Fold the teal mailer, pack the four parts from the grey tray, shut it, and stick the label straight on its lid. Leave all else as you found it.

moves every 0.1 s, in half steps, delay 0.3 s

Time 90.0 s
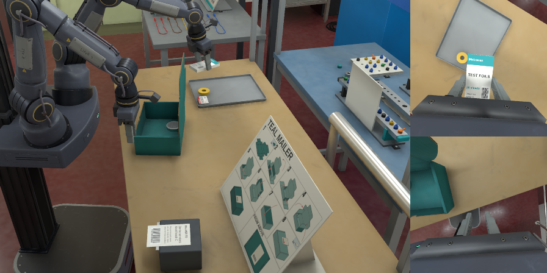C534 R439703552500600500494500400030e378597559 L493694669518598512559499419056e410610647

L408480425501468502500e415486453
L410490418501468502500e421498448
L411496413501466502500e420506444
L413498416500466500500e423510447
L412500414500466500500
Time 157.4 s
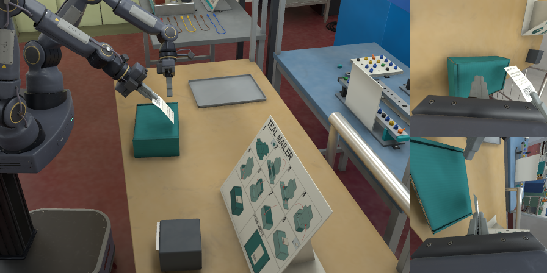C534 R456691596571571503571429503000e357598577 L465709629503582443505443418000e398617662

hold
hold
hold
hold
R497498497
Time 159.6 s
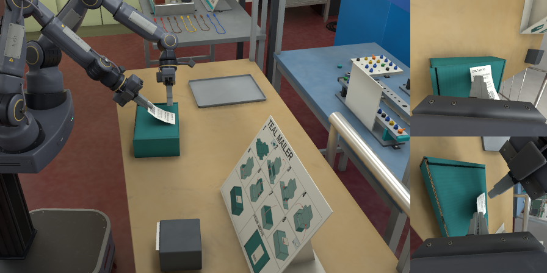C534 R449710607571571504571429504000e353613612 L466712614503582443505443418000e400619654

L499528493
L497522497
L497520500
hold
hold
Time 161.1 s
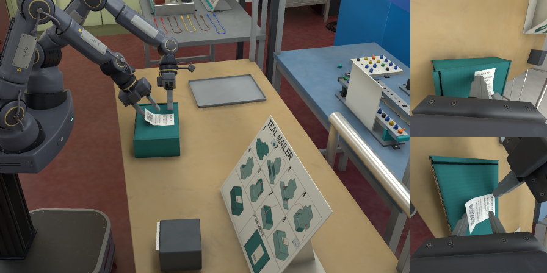C534 R451714607548588502588452505046e376605579 L466716619503582443505443418000e402620657

R496522501499500552506 L497520505
R492522499499500534500 L497512500
R493524498500500516500
R494514499
R496504501
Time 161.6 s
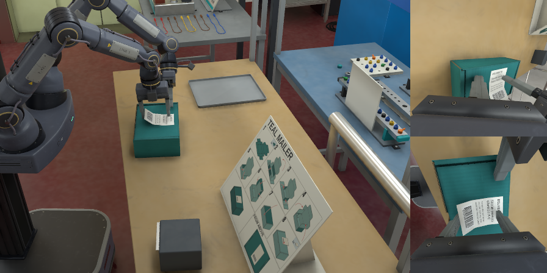C534 R453718607502600500600498505080e397618568 L465720629503582442504442419000e403621662

R484504500
R470506498
R460506499
R456506497
R456506497
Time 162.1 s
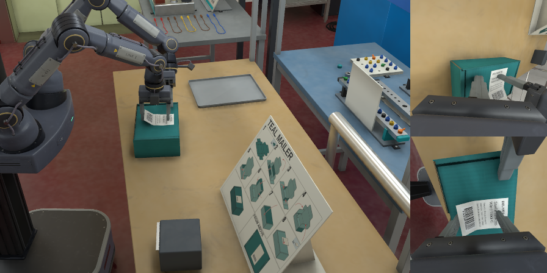C534 R452720607496600501600504505081e399621569 L465720629503581442504442419000e403622662

R458506496
R458506496
R456506497499500506500
R456508497
R456508497
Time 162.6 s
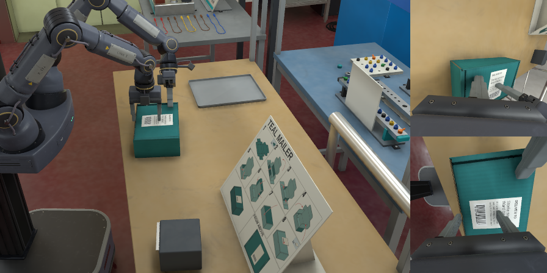C534 R444721607497600501600503505081e395616567 L465720629503581442504442419000e403622662

R453508497
R455508498
R453508497
R456508497
R469508497
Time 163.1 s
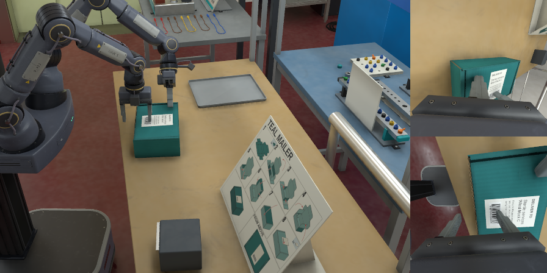C534 R434721606497600501600503506082e390612566 L465720629503581442504442419000e403622662

hold
R487506497
hold
R490500498 L497506500
R489470496 L497476500
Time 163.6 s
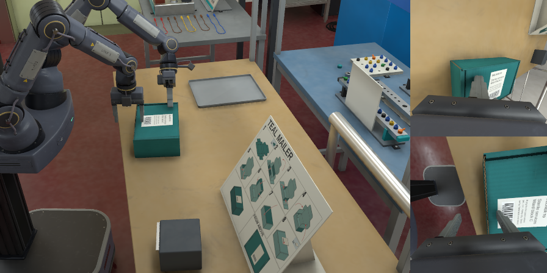C534 R429721606497600501600503505081e388611565 L465720629503581442504442419000e403622662

R490438490500502503500 L492444506503500500510
R490426462500512500500 L472430526512502498500
R486440429499522498500 L448442550523504499522
R486460400499528498500 L430458570530504502500
R487474389499532498500 L422474582533504502525
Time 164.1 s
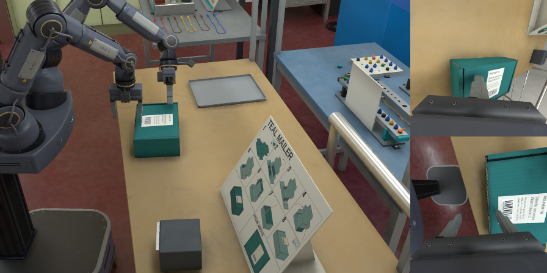C534 R427715605495600501600505505080e384608563 L465715629503582443504443418000e400619662

R488480384499534498500 L417480588534504501500e428454500
R486480385499534498500 L417480588537504501512
R484480382499536498500 L416478590537504501500
R485478383497536497500 L416478590537506501512
R485478386497534497500 L416480590537506501500
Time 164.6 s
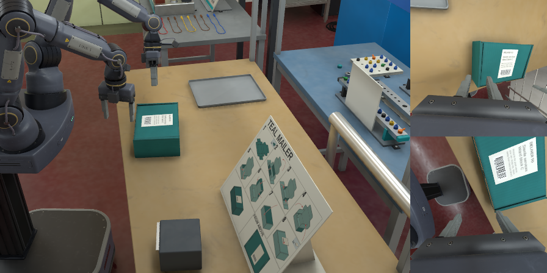C534 R424704578497600501597503477080e367601545 L445704650502595468501468405042e378603663

R485480393499530498500 L423480583534504501500
R490488431499520498500 L451486553523502502500
R497496477 L482496520
hold
hold
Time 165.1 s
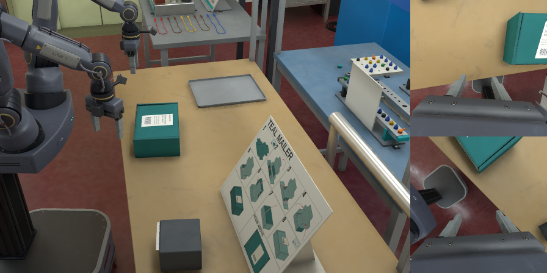C534 R421699550499600501587501450080e355600537 L426699670501600496498496400059e360597669

hold
L496498501
hold
R497500503
hold
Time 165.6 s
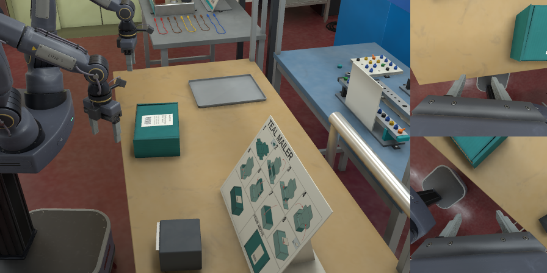C534 R420699547500600500585500448080e354600536 L424699673500600500497500400059e359597669

hold
R498498501
hold
hold
hold
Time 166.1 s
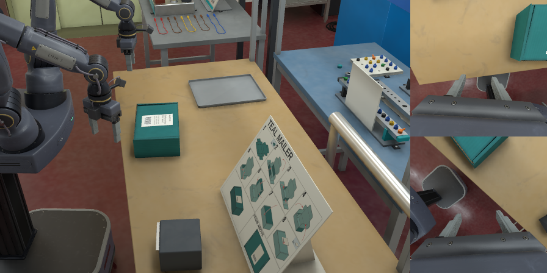C534 R420699548500600500585500448080e354600536 L424699673500600500497500400059e359597669

hold
hold
hold
hold
hold
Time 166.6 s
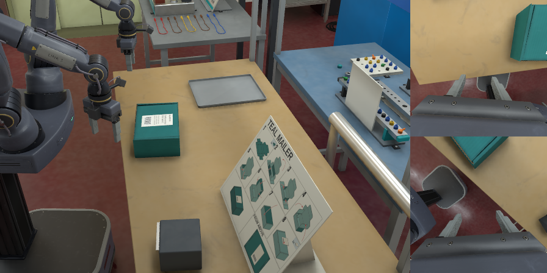C534 R420699548500600500585500448080e354600536 L424699673500600500497500400059e359597669

done
